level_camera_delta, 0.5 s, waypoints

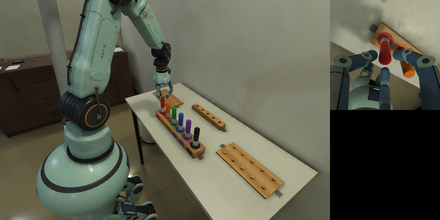R -25 454 780, -1 100 0, 58 0 -82, 32, tips 0 -23 146, 21 12 146, -21 12 146. Base. Camera 609, -1 58 82, 100 2 0

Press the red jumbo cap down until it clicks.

R500487500500500500484t500509500i493496500m508495501 B500500500
